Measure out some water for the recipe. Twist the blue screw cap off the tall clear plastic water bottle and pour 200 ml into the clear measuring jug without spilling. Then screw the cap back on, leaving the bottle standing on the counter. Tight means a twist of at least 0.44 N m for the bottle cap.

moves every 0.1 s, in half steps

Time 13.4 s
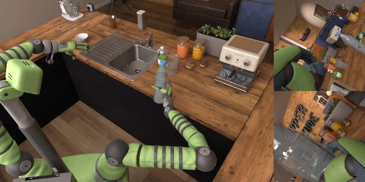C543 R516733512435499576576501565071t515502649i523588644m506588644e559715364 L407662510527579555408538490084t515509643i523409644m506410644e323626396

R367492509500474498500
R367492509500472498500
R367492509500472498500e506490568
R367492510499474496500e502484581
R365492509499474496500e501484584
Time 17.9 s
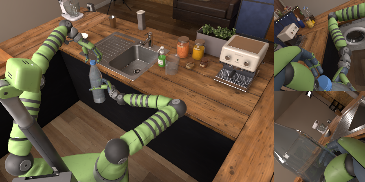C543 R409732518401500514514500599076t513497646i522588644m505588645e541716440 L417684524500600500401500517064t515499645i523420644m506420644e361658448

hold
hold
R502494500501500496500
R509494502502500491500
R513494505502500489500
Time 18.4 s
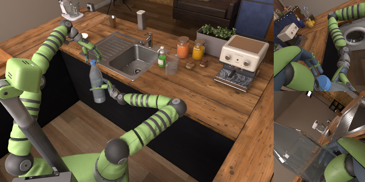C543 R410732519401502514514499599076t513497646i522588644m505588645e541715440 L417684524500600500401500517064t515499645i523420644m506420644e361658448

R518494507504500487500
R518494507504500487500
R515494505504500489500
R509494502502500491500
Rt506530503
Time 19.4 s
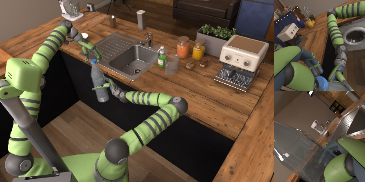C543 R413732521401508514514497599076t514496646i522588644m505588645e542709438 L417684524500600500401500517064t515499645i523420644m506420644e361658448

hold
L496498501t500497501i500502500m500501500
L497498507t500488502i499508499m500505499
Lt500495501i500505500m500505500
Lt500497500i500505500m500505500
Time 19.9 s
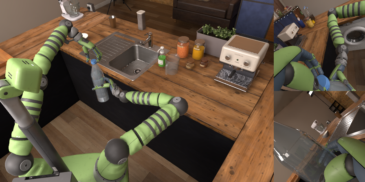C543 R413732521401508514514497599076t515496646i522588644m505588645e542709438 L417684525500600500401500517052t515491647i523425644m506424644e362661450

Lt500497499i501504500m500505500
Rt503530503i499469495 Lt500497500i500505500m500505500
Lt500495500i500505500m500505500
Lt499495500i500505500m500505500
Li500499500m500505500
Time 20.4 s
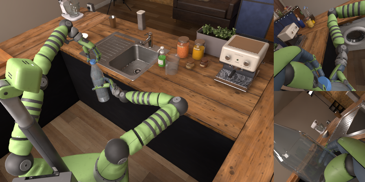C543 R413732521401508514514497599077t514496646i522588644m505588645e542709438 L417684525500600500401500517038t515485646i523432644m506432644e362661450

R499494496 Lt500495500m500505500
Lt500495500m501500500
Lt500492501i499506499m500503499
Lt501479501i499516496m500508497
Lt502465498i498523493m499514495
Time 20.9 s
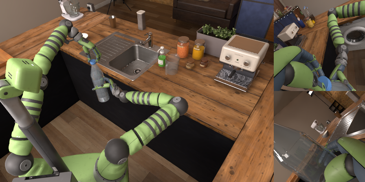C543 R413732521401508514514497599077t514496646i522587644m505588645e542709438 L417684525500600500401500517031t515479647i523432644m506434644e362661450

Lt502471498i498519494m500512495
L497502496t502471498i497520494m500513495
L497510496
L497520496500496500500t503468497i497521493
L497520495500474500500t504463496i497523491m500515494
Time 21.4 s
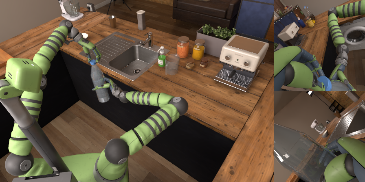C543 R413733521401508514514498599077t512496646i521587644m504588645e542709438 L417685525500600500401500516030t514478647i523432644m506434644e361660449

Rt503540503i500471494m501485496 L496516493500450500500t504456494i497527489m500517493
L493512493500430500500t505456494
L491512498500422500500t508457494i497526490
L490512502500420500500t511457494m499519492
L488512502500418500500t515458494
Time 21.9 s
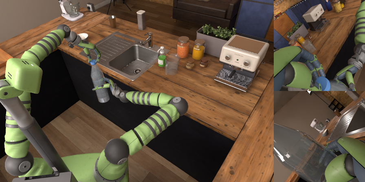C543 R413733520401508513513499599073t511501647i520589644m504589645e542710438 L417686525500600500406500467028t504477646i525435643m507432644e355644434

L488510500500418500500t518458495
L487510496500420502500t520457495
R500486498508504498500 L489510496500440502500t524457495i494521491m498520492
L491510498500462502500t526457496
Lt527456495m497520492
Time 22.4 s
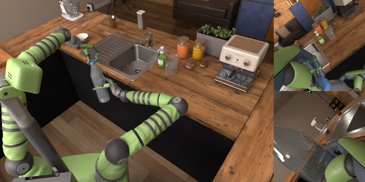C543 R413733520401508512512499599073t510502647i520590644m503590645e542710438 L415686525500600500427500432030t513478647i524433643m507433644e357635422

R500488498
Lt508457493i496529489m499516493
L497512496500494500500t498458494m500512495
L502512491500464502500t493459494i498531489m501510496e532488469
L507514484500426502500e567482439
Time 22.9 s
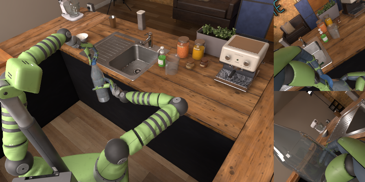C543 R413733521401508514514499599073t509502647i521590644m504590645e542710438 L416686525501600499435500424027t526476648i522430644m505438643e358635421

L512514479500396502500t493459493i498531488m501511495e605488424
L514512481500384502500e630506429
L512512489500380502500t496459494m501513494
L509510494500380502500
L507510496500378502500i496529489m501515494
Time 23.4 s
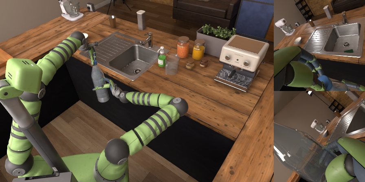C543 R413733521401507514514498599073t508502647i521590644m504590645e542711438 L419686522501600500513500401029t515477647i524431644m505434644e382636408

L506510499500380502500
L504504499500388502500
L504498501498400502500
L502494500498416502500t504471498i498521493m500512496
L502498500498444502500t501492501i499506499m500504499
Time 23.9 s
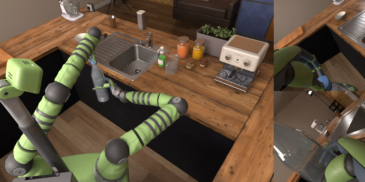C543 R413733521401508514514498599073t510502647i521590644m504590645e542710438 L420684523500600500577500436029t514477647i524431644m505434644e401654419

Lt500501500i500499500m500499500
L497502496500490500500t500501500i499498500
Lt501500500i500498500m500498500
Lt501501500i500498500m500498500
Lt501507500i500494500m500494500
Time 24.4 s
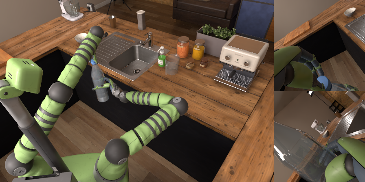C543 R413732521401508514514498599073t510502647i521590644m504590645e542710438 L421684523500600500581500442037t514481647i523428644m505431644e401658424

Lt501516498i500490499m501489499
Lt502517498i500493499m501492499
L497498495t501509499i500499500m501497500
L497496495500508500500t500501500i500503500
L493494497500538500500m500501500
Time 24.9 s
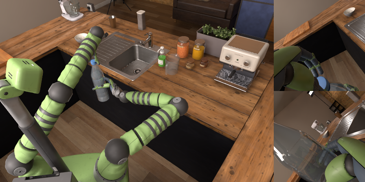C543 R413732521401508514514497599073t510502647i522589644m505590645e542710438 L420685523500600500580500440059t515496646i523423644m506423644e401658423

L491492498500570500500
L489492498500600500500
L489494498502616500500e423408432
L490496500502626498500e394414458
L492498500502630498500
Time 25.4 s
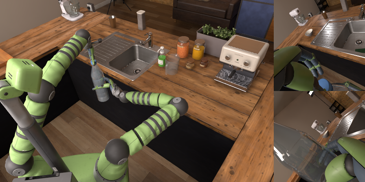C543 R413732520401508514514497599073t510502647i522589644m505590645e542710438 L419684524499600499517499401057t515495646i523423644m506423644e390641410

L494498499502630498500
L495496497502628498500
L495494497502626498500
L495494497502624498500
L494494499501626496500
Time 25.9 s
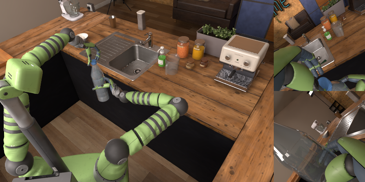C543 R413732521401508514514497599073t510502647i522589644m505590645e542710438 L418684524498600500431499427057t515495646i523423644m506423644e363635419

L496494501499628496500
L494494501499620496500
L494496501499600496500
L494496499500580498500
L496498499498566498500
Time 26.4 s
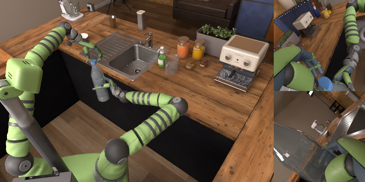C543 R413732521401508514514497599073t510502647i522589644m505590645e542710438 L418684525500600501400500495057t515495646i523423644m506423644e357649440

L498498498498556500500
L496502499498538500500
hold
L494500493
Rt506535502
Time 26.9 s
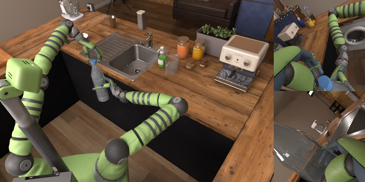C543 R413732521401508514514497599073t510502648i522589644m505590645e542710438 L418684525500600500401500517057t515495646i523423644m506423644e363661450

hold
hold
L497498496
Ri499468493m501482495
L498498492t500499500
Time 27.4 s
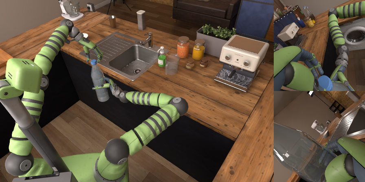C543 R413732521401508514514497599068t511507649i522589644m505590645e542710438 L418684525500600500401500516057t515495646i523423644m506423644e363662450

L500502488t500496501i500503500m500501500
L499502486t500498500m500503500
Lt500496500i500505500m500505500
Lt500496500i500505500m500505500
L497498495t500495500i500505500m500505500
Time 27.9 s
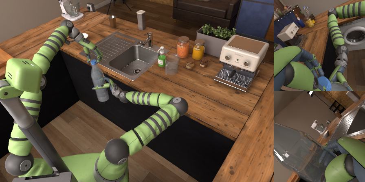C543 R413732521401508514514497599068t511506649i522589644m505589645e542710438 L418684524499600500401500516047t515490646i523429644m506428644e361659448

Lt500495500i500505500m500505500
Lt500495500i500505500m500505500
Lt500495500i500505500m500505500
Lt499500500i499500500m500505500
Lt500499500i500501500m501500500
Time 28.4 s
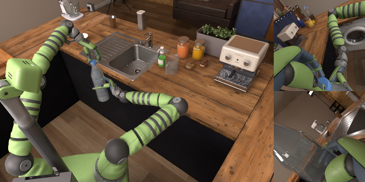C543 R413732521401508514514497599068t511506649i522589644m505589645e542710438 L418684523500600500401500516036t515485646i523433644m506435644e361658448

Lt500492501i499505499m500501499
Lt501485501i499509497m500503498
Lt501488501i499508498
L499498496500486500500
L499498494500462500500t501489501i499508498m500504499e480442453
L496498493500440500500
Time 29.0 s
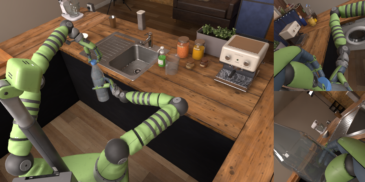C543 R413733521401508514514497599068t511506649i522589644m505589645e542710438 L418684524499600500401499513033t515482647i523434644m506434643e360655446

L496498493502424498500
L496498493502406500500t502487500i499510497m500505498
L499500494502388500500t502485500i499511497
L499498494502378500500
L499498494502374500500e559450396
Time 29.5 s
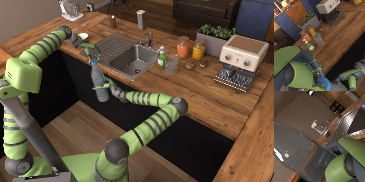C543 R413733520401508514514497599068t510506649i522589644m505589645e543711438 L419684523499600499418499443032t514482647i524434644m506434643e357637425

L499498496502374500500
Rt506530500i498469494m500483496 L501498496502374502500
L501498496502374502500
L501498496502372502500
L502496498503370504500
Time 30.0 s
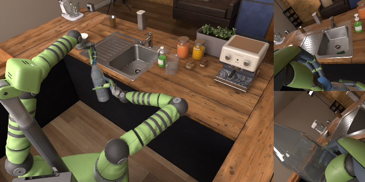C543 R413733521401508514514497599073t510501647i521589644m504590645e542711438 L419684522501600499496499400032t514482647i524434644m506434643e379635409

L502496498503368504500e641590522
L504498497501378504500
L504498497500388502500
L504496497500408502500
L499492496500440502500
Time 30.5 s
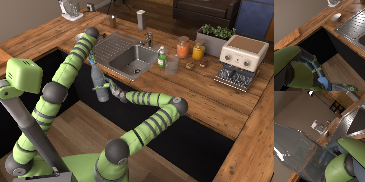C543 R413732521401508514514497599073t511501647i521589644m504590645e542710438 L419684523501600500573499432032t515482647i524434644m506435643e400653419

L499484494500472502500t503485501
L496474491506494499500
L496464491513504495500
L494458489520510490500
L496456489526516489500
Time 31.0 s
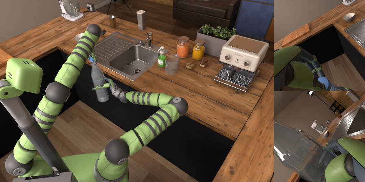C543 R413732521401508514514497599073t511501647i521589644m504590645e542710438 L419679523502600505580501441032t516481647i524434644m506435643e400653418

L494460489532520487500
L494468489531520490500
L494480491521514492500
hold
hold
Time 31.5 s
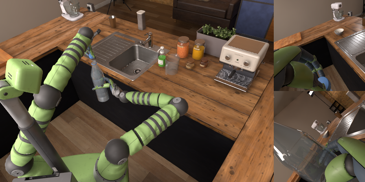C543 R413732520401508514514497599073t511501647i521589644m504590645e542710438 L419673522512597523573507432032t516481647i524434644m506435643e398643403

L497498496
hold
L495498497504504501500
L489498504511522504500
R502490498500500498500 L482498514518542507500e471466459
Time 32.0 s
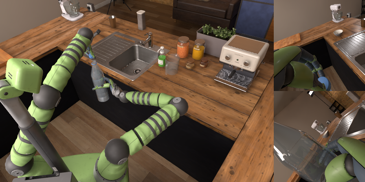C543 R413732521401508514514497599073t511501647i521589644m504590645e542710438 L419673523512596524570509430032t516481647i524434644m506435643e398642401

R513480495496502499500t504534502 L473496520526562507500e445450450
R530474498490504502500 L470496524530572508500t500486500m500505499
R558476507485506505500 L468498525533578510500
R579484517479508506500 L471500526533580510500
R597492527475510509500 L471500526532576508500
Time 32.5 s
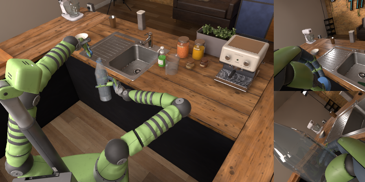C543 R422729522402506516517506598069t510505649i521589644m504590645e546707432 L414672529520591535526529408032t515481647i524434644m506435644e380631393

R600494529473510509500 L472498524530572506500
R587494525477508509500 L475496519526560505500e355480548
R567494517481506506500 L478494515521546504500
R549494512487506505500 L484494509517536503500
R543494512488506502500 L486494509515530503500
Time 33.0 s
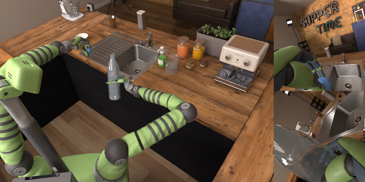C543 R439729527402502521521524595069t509505649i521589644m504590645e551705422 L411673534532586540486546412032t515482647i524434644m506435644e351626402

R543494512488504502500 L486496509513530504500
R543494512488504502500 L486496509511530502500e416518548
R543494510486504503500t507530500 L486496509511530502500t503486500
R543494512489504504500 L487494509513528502500
R543492512489504504500 L487496509513528504500
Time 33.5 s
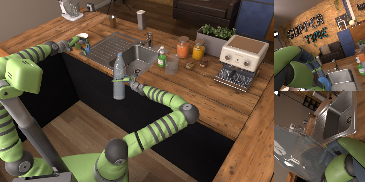C543 R449730531403501525523533591073t509502647i522590644m505590645e552703418 L409672537538584540467552421032t516482647i524434644m506435644e334629411

R543494512489504504500t508532502 L487496509513528504500e434532546
R547494513486506503500 L486496509511530504500e438534547
R565494519480508504500 L484496511515538503500e438544555
R589494527475510507500 L483496516517546505500e432556569
R609494535469510510500 L479496518519548504500e439562572
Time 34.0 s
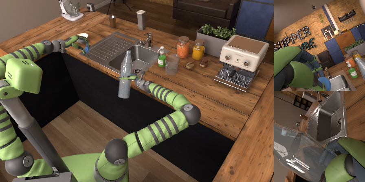C543 R461730535404499529526545585071t511504648i522590644m505591645e552699414 L406672540544581538448558437032t516482647i524434644m506435644e320637421

R618494537468512513500 L481496518519544504500e452560567
R620494537466512513500e493472497 L484496511515532501500e471544547
R620494537466512511500e491474504 Lt500485501e487526527
R620494539467512511500e487472515
R621494541467512511500e482470524
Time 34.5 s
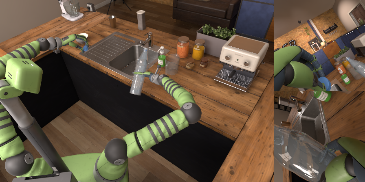C543 R487730544407498537526567569071t511505648i522591644m505591645e552694413 L404671542551579535435562456032t515481647i524434644m506435644e313645429

R614494540467512511500e479470535
R610494539469512510500e477476539
R599494535471510510500e478486541
R590492531475510509500e480494543
R577492527477508507500e480498543
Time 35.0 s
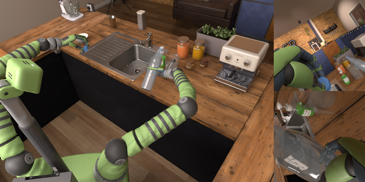C543 R509731552410498544524581553071t511505648i522591644m505592645e548691420 L404671542551579535435562456032t515481647i524434644m506435644e313645430

R566492523481506506500e482502540
R553492518482506504500e483502538
R542494514486506503500e486504533
R526492507490504502500e490504522
Re495504513
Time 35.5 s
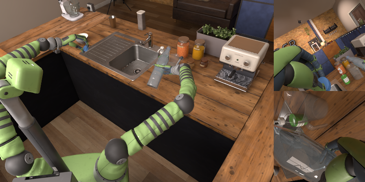C543 R523731558412500548523588542071t511505648i523591644m505592645e545692426 L404671542551579535435562455032t515481647i524434644m506435644e313645430

hold
hold
hold
hold
R500502498491500504500
